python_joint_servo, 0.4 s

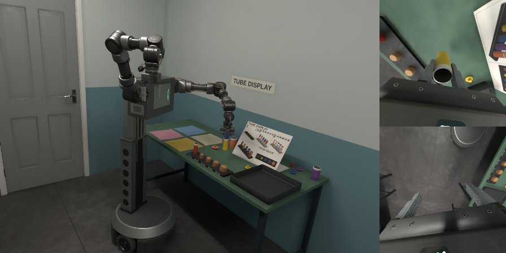R joints -6 147 8 96 -79 56 109, 385 -503 1372, 0 0 -100, 0 100 0, 110. L joints 93 25 -114 83 -68 5 79, 579 233 946, 1 0 -100, 94 35 1, 37. Torso joints 825. Base. Camera 1148 -1592 1636, -42 86 -30, 89 46 7
right.servo_j([-0.097, 2.560, 0.133, 1.676, -1.375, 0.970, 1.903])
right.gripper.move(0.110)
left.servo_j([1.624, 0.433, -1.987, 1.449, -1.180, 0.089, 1.385])
left.gripper.move(0.037)
torso.move(0.825)
base.move(0.000, 0.000, 0.000)

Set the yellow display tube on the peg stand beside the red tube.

right.servo_j([-0.097, 2.563, 0.132, 1.672, -1.377, 0.973, 1.899])
left.servo_j([1.622, 0.407, -1.953, 1.729, -1.202, -0.015, 1.649])
left.gripper.move(0.032)
torso.move(0.823)
